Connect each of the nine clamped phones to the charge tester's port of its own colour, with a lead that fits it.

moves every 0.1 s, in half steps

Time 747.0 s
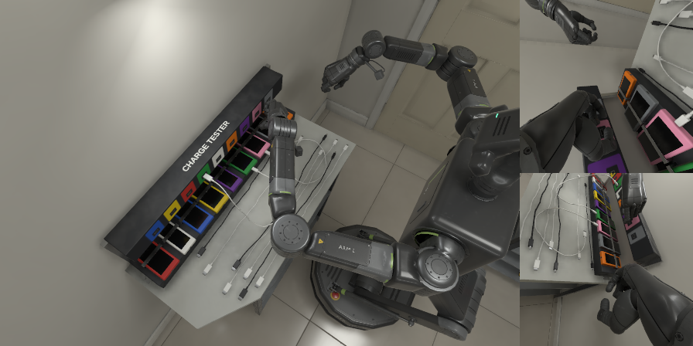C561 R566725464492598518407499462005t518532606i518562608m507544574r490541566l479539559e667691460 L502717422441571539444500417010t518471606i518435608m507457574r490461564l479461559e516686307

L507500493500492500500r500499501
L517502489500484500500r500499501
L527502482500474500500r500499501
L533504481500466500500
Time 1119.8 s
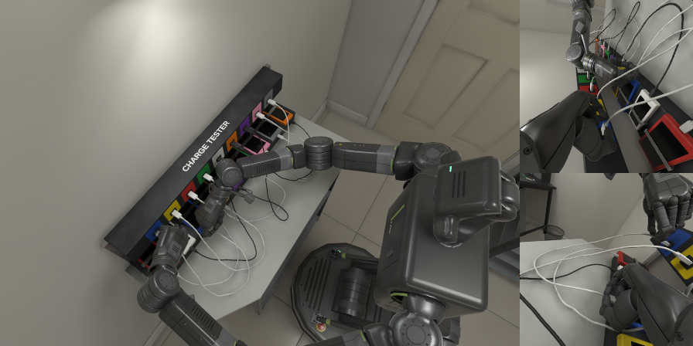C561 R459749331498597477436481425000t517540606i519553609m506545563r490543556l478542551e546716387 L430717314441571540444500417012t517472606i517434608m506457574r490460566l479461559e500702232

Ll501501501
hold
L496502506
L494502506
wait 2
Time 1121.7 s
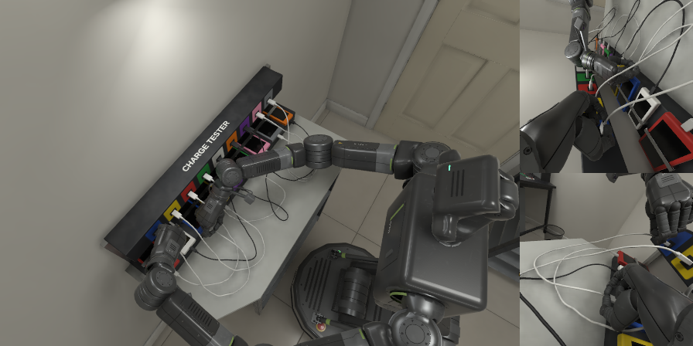C561 R459749331498597477436481425000t517540606i519553609m506545563r490543556l478542551e546715387 L429718315442571540444500417000t518466607i519444607m506457572r490460564l479461558e500701234

L489494506t502485491m500500497r500500497
L486494509m500500497r500500497l501499498
L484492508t502486492m500500497l501499498
L481494511i503512494m500500497r500500497l501499498
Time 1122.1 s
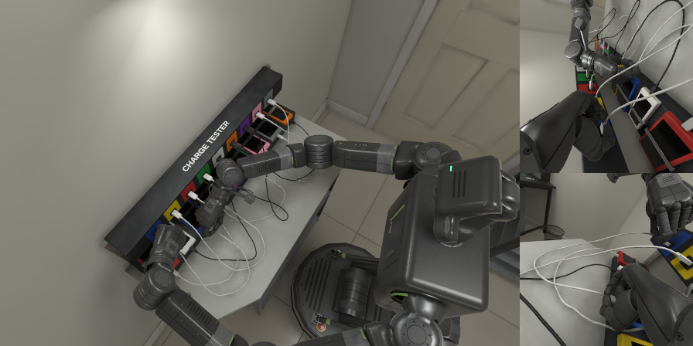C561 R459749331498597477436481425000t517540606i519553609m506545563r490543556l478542551e546715387 L428717315442571540444500417000t518465606i519446605m506457568r490460561l479460555e500701236

L479494512i502512494m500500497r500500497l500500498
L481496511t501490495i501507498m500500497l500500498
Lt500491497i501506500m500500497r500499497l500500498
Ll500499498
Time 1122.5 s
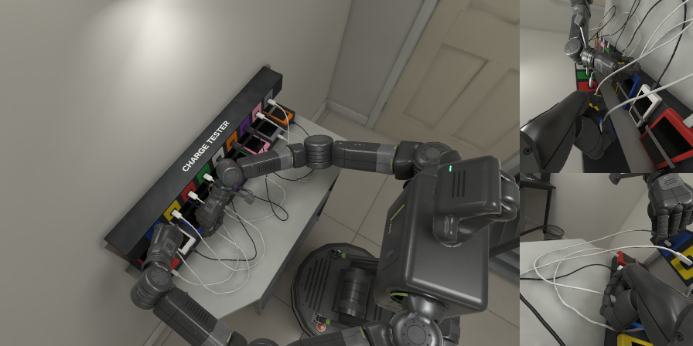C561 R459749331498597477436481425000t517540606i519553609m506545562r490543556l478542551e546715387 L426717316442571539444500417000t520460602i522448605m507457565r490460558l479460553e499700237

Lt499495499m500499498
Lt499497500i499505499r499499499
Lt498498501i498503500m500499499l500499499
L493494509t498499501m500499500r500499500l500499500
L496496506t499503502i499498501m500501505r500500502l501501503
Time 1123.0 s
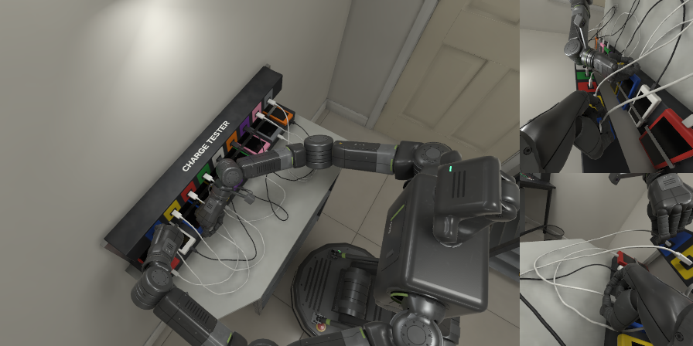C561 R459749331498597477436481425000t517540606i519553609m506545562r490543556l478542551e546715387 L427718316442571540444500417000t519460603i520448605m507455563r490459557l478458551e499701237

L497496503t499507503i499492502m500499507r500501505l501502507
L498496501500500500500t499508504i498490502m500501510r500503506l500502505
R501498504 L504496499t498509504i497489503r500502504
L509494501t499505502i497490504r500501503l500500502
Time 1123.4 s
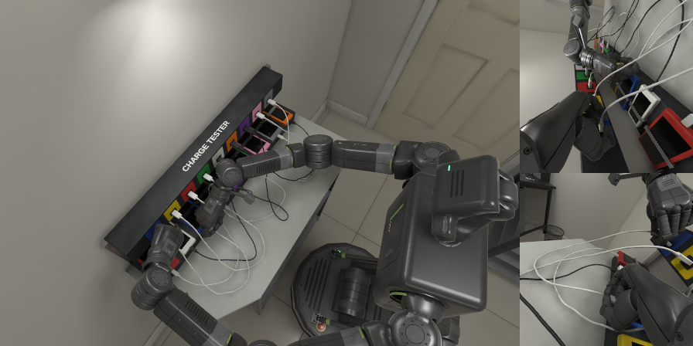C561 R459749331498597477436481425000t517540606i519553609m506545562r490543556l478542551e546715388 L427718316442571540443500418003t518467606i519441606m507456573r490461562l478461557e499701236

L513494502t500501500i498492503
L513492502500498500500r500500502
L512494498i500501500r500499501l500500501
L508494497i501504499r500499501
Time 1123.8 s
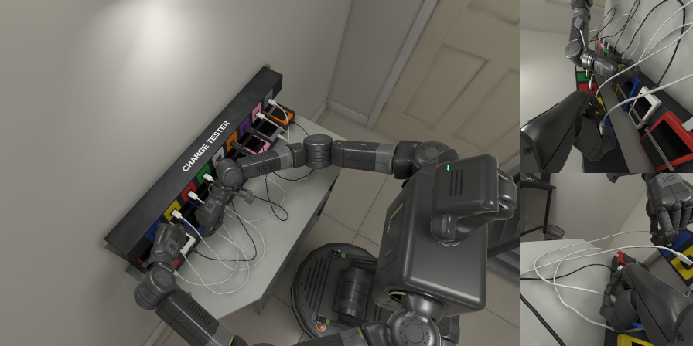C561 R459749331498597477436481425000t517540606i519553609m506545562r490543556l478542551e546715388 L429717315441571539444500417008t518468606i517434609m507457574r490461565l478460559e500701234

Lr500499501
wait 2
Lr500500501
hold
L506494500
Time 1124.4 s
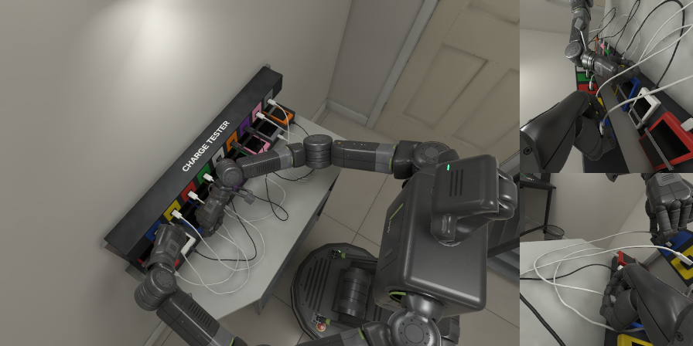C561 R459749331498597477436481425000t517540606i519553609m506545562r490543556l478542551e546715388 L429717315441571539444500417006t518468606i518438608m507457574r490460566l478460559e500701234

hold
L506494500
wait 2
L503498501
Lt500498500i500502500
L503496501t500496500i500505500
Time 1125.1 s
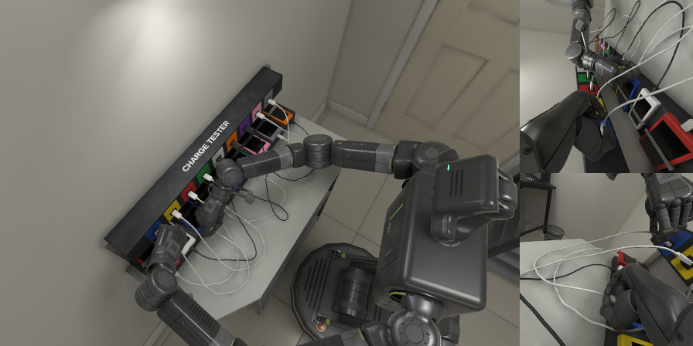C561 R459749331498597477436481425000t517540606i519553609m506545562r490543556l478542551e546715388 L429717315441571539444500417006t518468606i518438608m507457574r490460566l478460559e500701233

L503494501t500496500i500505500
Lt500497500
Lt500498500
Lt499500500
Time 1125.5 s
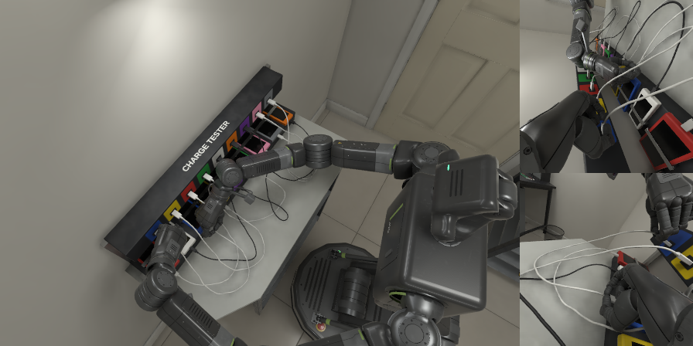C561 R459749331498597477436481425000t517540606i519553609m506545562r490543556l478542551e546715388 L429716315442571539444500417000t518463606i518442608m507457574r490460566l478460559e500701233

L501496502t500499498i501505497m500500499r500500499l501500500
Lt500501500i500501500m500500501r500499500
L499496504t501498499i501503499m499500500
L498496505t501493497i501507497m500500498r500500498l500500498
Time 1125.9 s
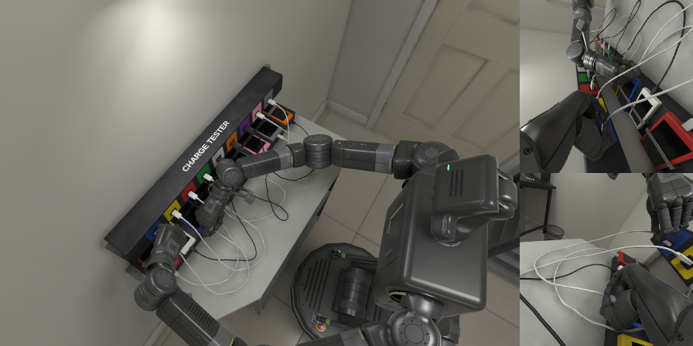C561 R459749331498597477436481425000t517540606i519553609m506545562r490543556l478542551e546715388 L429716315442571539444500417000t518463606i519445607m506457574r490459566l479460559e500701234

L496498506t500499501i500499501m500500501r500501500l500501501
L493498505m500500501
L492498507i499497501r500500501
L492498507t499501501
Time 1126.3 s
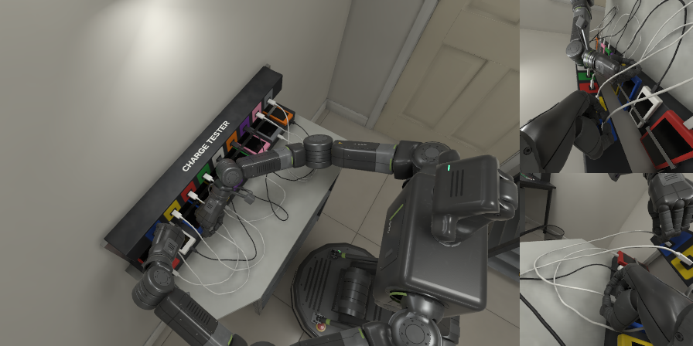C561 R459749331498597477436481425000t517540606i519553609m506545562r490543556l478542551e546715388 L428716316442571539444500417000t518462606i519444607m506457574r490460566l479461560e500701235

L492498507
L490498508
L489498510
hold
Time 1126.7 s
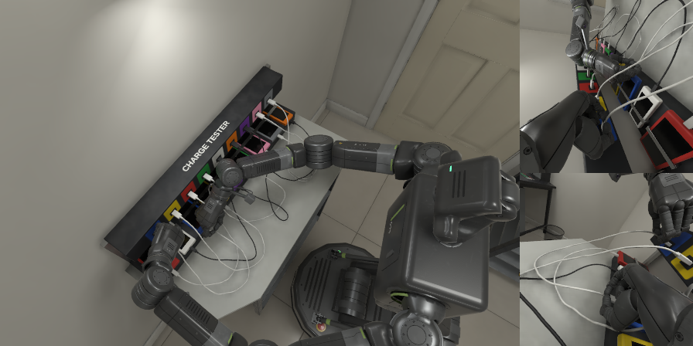C561 R459749331498597477436481425000t517540606i519553609m506545562r490543556l478542551e546715387 L428716316442571539444500417000t518462605i519443607m506457574r490460566l479461560e499700237

L488498508t499497499i500502500m500500499r500500499l500499499
Lt500493497i501506498m500500497r500500497l501500497
Lt500490495i502510496
Lt500490495i502510496m500500497r500500497l501500497
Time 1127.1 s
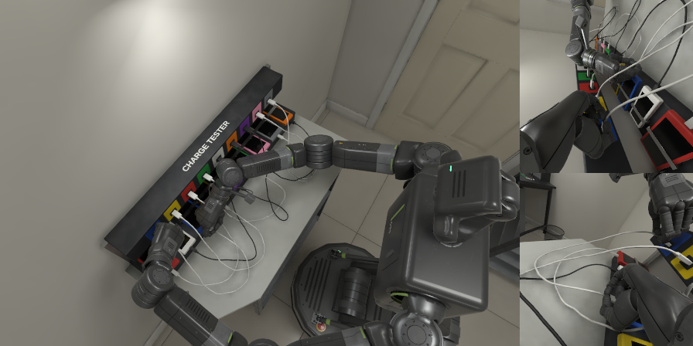C561 R459749331498597477436481425000t517540606i519553609m506545562r490543556l478542551e546715387 L427716316442571540444500417000t520461605i520444606m506457572r490460563l479461557e499700237

Lm500500497r500500497l501500497
Lm500500497r500500497
Lt498492496i499509496m500500497r500500497l500500498
Rt505525480 L493498505i499508496
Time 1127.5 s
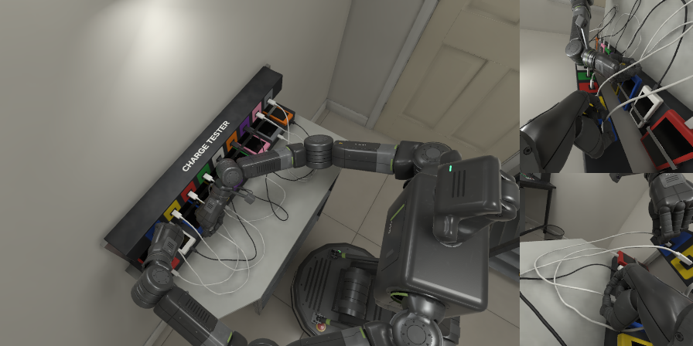C561 R459749331498597477436481425000t517540606i519553609m506545562r490543556l478542551e546715387 L428717316442571539444500417000t520460605i519444606m506456568r491460560l479461554e499700237

R503498501t503516488i504485487m500500502r500499502l500499502 L501496502t498498498i500504498m500500501r500500501l500500501
R504498501t501500498i500501496m500499507r500499504l501498506 L504494499500500500500t498506502i499496501m500500505r500499504
Rt501490500i499511498m500499510r500498509l501497506 L506496498t499510502i499491502r500500504l500499504
R506490500t501487501i499512499l501498506 L508494497t498512503i498490502m500500505l500500504
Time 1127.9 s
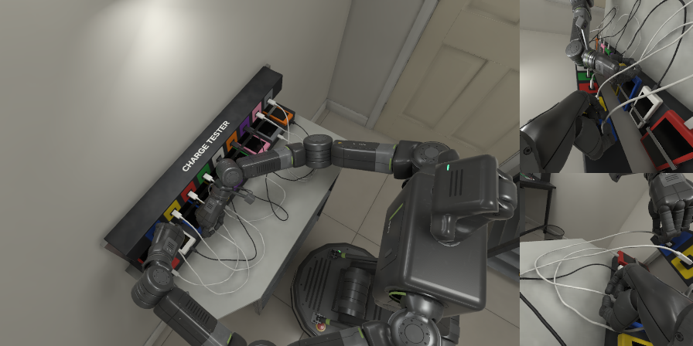C561 R459749331498597477436481425000t518536605i518559607m506543570r490541562l479539556e546715388 L428716316442571540443500418003t519466605i518439607m506457572r491460563l479461557e499701236

R512474498t500487503i498512501m500500505r500499505 L508488499t498511503i498491502r499500502
R523454492t500495501i499504501l500500502 L508480499t499505501i499497501r499500502
R546440479m500500502r500500501l500500501 L511472496t500500499i500501500l500500501
R569436469t500501499i500498500 L516472490
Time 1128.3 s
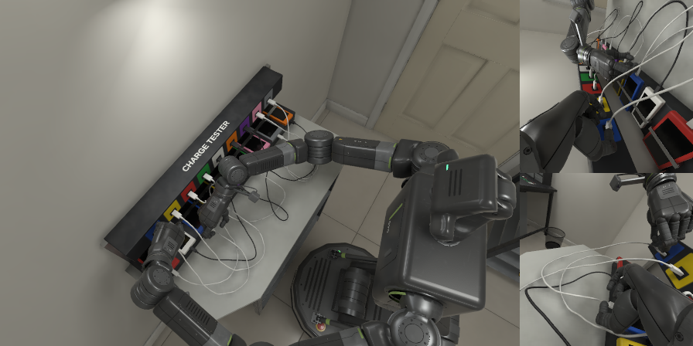C561 R464741328498597477436481425012t518528607i517566608m506543574r490541565l479539559e547714391 L429713315442571540443500418012t517473607i517434608m506457574r490460565l479461559e499700235

R590434466t500501499l500500501 L526478482t500498499e506494470
R598438478 L535488475e512500455
R602444506 L544496467
R600452536e550492574 L547500464
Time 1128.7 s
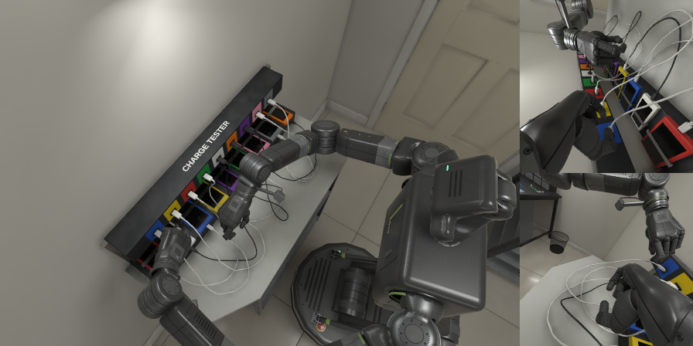C561 R482730325498597477436481425011t518529606i517565608m506543574r490541566l479539560e552714401 L435711310442571539444500417011t517471606i517435608m506457574r490460565l479461560e502700227

R596460566 L549500463
R591466582 L549500463
R586470590 L550498461
R584472591 L549498459
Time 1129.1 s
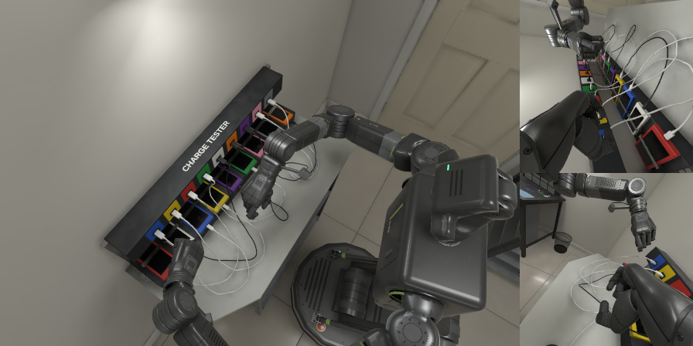C561 R499724340498597477436481425011t518529606i517565608m506543574r490541566l479539560e565712416 L444712303442571539444500417011t517471606i517435608m506457574r490460565l479461560e507702216

R583472589 L547494460
R585472589 L545492460
R585472589 L545488458
R586472590 L545486458
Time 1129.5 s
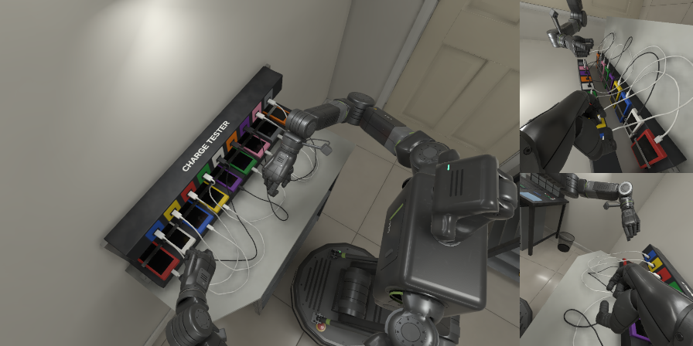C561 R515719356498597477436481425011t518529606i517565608m506543574r490541566l479539560e583710428 L452710295442571539444500417010t517471606i517435608m506457574r490460565l479461560e512702207

R584472591 L544486457
R584472591e613464542 L544484457
R584472591 L542484457
R584470591 L542484457
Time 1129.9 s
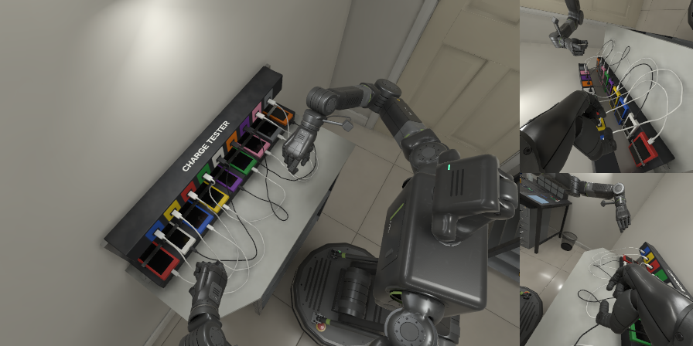C561 R530714373498597477436481425011t518529606i517565608m506543574r490541566l479539560e604704436 L460708287442571539444500417010t517471606i517435608m506457574r490460565l479461560e519700198

R583470589 L541484460
R583470589 L539484461e540476458
R585472589 L536484464
R582472585 L531488468
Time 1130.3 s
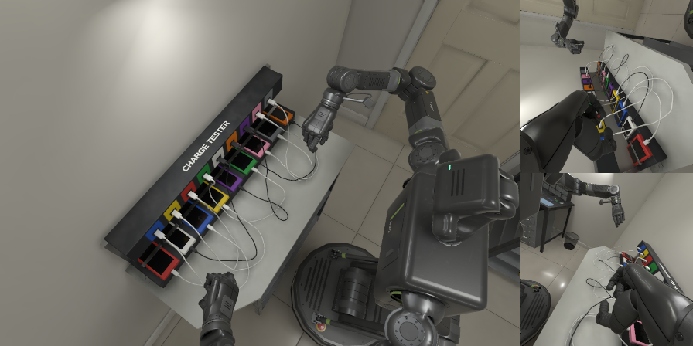C561 R546709389498597477436481425011t518529606i517565608m506543574r490541566l479539560e628694438 L467705279442571539444500417010t517471606i517435608m506457574r490460565l479461560e527696190

R576474581 L527490473
R566476572 L520492478
R552482556 L514494485
R535486538e542466481 L509496488
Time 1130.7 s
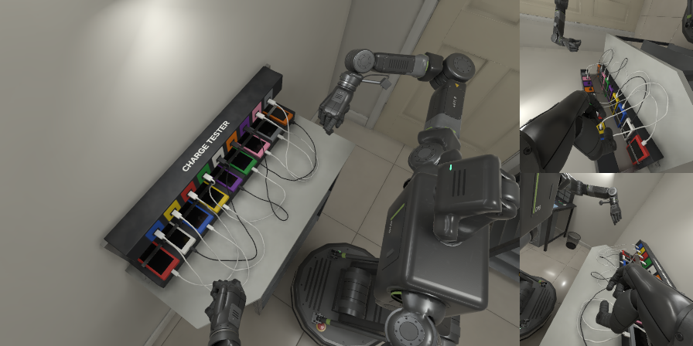C561 R558705402498597477436481425011t518529606i517565608m506543574r490541566l479539560e646676433 L471704275442571540444500417010t517471606i517435608m506457574r490460565l479461560e532693186

R516494520e518488491 L504498494
Re504500499
R499500503
hold
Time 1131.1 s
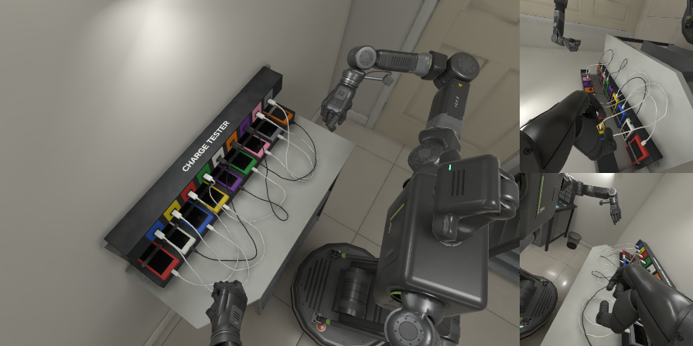C561 R559705404498597477436481425011t518529606i517565608m506543574r490541566l479539560e649674432 L472704275442571539444500417010t517471606i517435608m506457574r490460565l479461560e533693185

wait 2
R497500499 L497500499
R497500497 L496500499
hold
R497500499
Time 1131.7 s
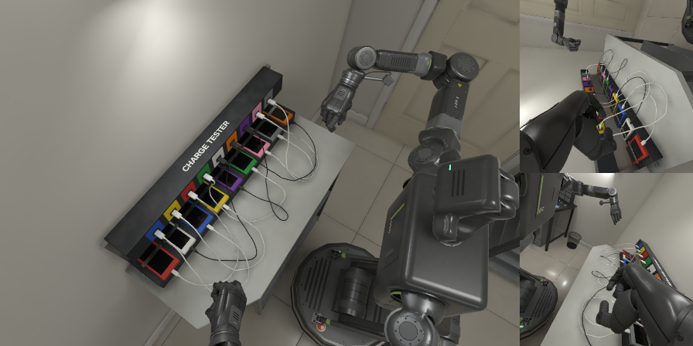C561 R559705403498597477436481425011t518529606i517565608m506543574r490541566l479539560e648675432 L471704275442571540443500418010t517471606i517435608m506457574r490460565l479461560e532693185

hold
hold
hold
hold
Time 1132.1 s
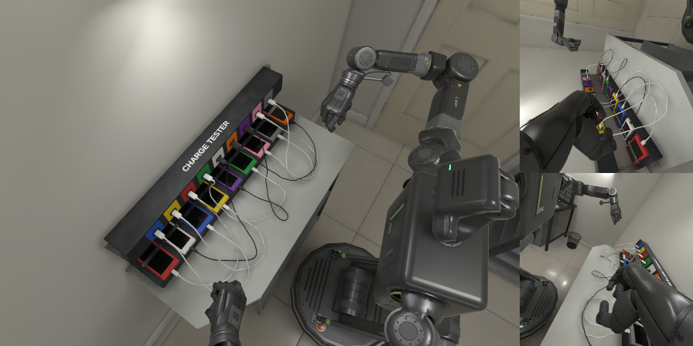C561 R559705403498597477436481425011t518529606i517565608m506543574r490541566l479539560e648675432 L471704275442571539444500417010t517471606i517435608m506457574r490460565l479461560e532693185

hold
hold
hold
hold
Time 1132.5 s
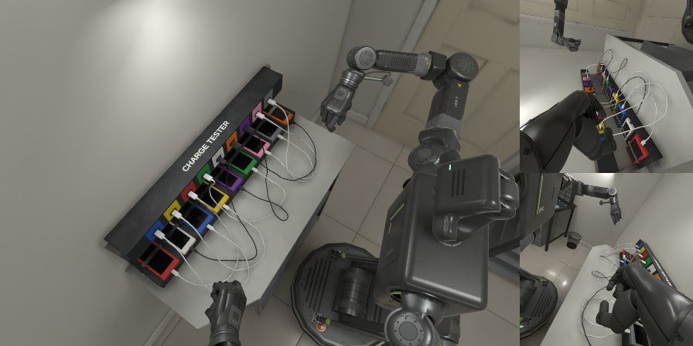C561 R559705403498597477436481425011t518529606i517565608m506543574r490541566l479539560e648675432 L471704275442571539444500417010t517471606i517435608m506457574r490460565l479461560e532693185

done
